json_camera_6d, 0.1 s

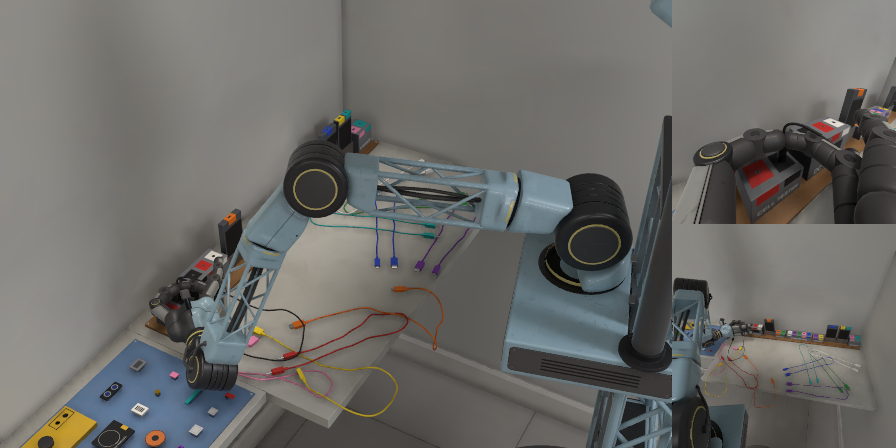R -347 137 2092, -36 -55 75, 93 -27 25, 0, tips 0 -10 159, 30 99 174, 0 8 161, -30 99 175. Base. Camera 2290, -2 -79 -61
{"arm": {"position": [-0.347, 0.137, 2.092], "rotation": [-0.059, -0.788, -0.613, 0.929, -0.267, 0.255], "gripper": 0.000, "thumb": [0.000, -0.010, 0.159], "index": [0.030, 0.099, 0.174], "middle": [0.000, 0.008, 0.161], "ring": [-0.030, 0.099, 0.175]}, "base": [0.000, 0.000, 0.000]}

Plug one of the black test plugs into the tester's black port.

{"arm": {"position": [-0.344, 0.141, 2.084], "rotation": [-0.060, -0.790, -0.611, 0.929, -0.268, 0.256], "gripper": 0.008, "thumb": [0.000, -0.019, 0.158], "index": [0.030, 0.125, 0.157], "middle": [0.000, 0.017, 0.160], "ring": [-0.030, 0.117, 0.163]}, "base": [0.000, 0.000, 0.000]}
